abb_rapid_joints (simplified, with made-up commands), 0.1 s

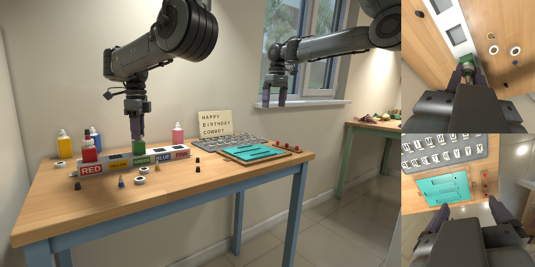R joints -38 -1 2 131 -2 -93 0, 219 -250 205, 0 0 -100, 0 -100 0, 94. L joints -10 5 16 95 -66 -82 -73, 331 304 107, 0 0 -100, -83 56 0, 30. Torso joints 718. Base. Camera -356 476 269, 83 -51 -22, -52 -85 2
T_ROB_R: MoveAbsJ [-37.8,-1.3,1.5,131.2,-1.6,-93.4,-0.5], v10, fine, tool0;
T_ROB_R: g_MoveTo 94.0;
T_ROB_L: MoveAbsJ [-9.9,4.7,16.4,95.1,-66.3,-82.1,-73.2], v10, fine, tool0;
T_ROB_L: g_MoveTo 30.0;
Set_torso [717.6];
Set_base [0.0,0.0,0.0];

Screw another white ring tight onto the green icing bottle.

T_ROB_L: MoveAbsJ [-9.8,4.7,16.4,95.0,-66.5,-82.0,-73.4], v10, fine, tool0;
T_ROB_L: g_MoveTo 41.0;
Set_base [-0.1,0.0,0.0];
